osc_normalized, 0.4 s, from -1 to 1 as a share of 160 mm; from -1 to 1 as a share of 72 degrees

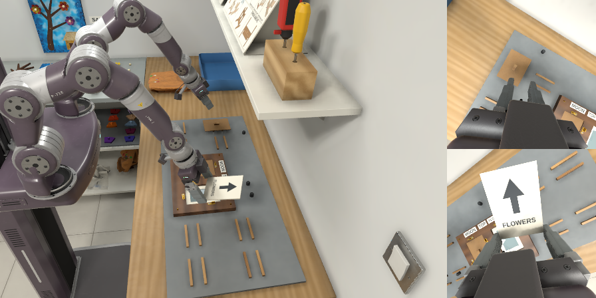R 486 -166 951, 40 0 -92, -31 -94 -13, 89. L 557 319 960, 45 14 -88, 32 -95 1, 32. Base. Camera 398 -914 1709, 15 77 -62, 99 -16 3

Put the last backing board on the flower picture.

[-0.080, 0.102, -0.061, -0.007, 0.060, 0.034, -0.77, -0.016, 0.035, -0.079, 0.005, 0.068, -0.032, 0.32, 0.000, 0.000, 0.000]
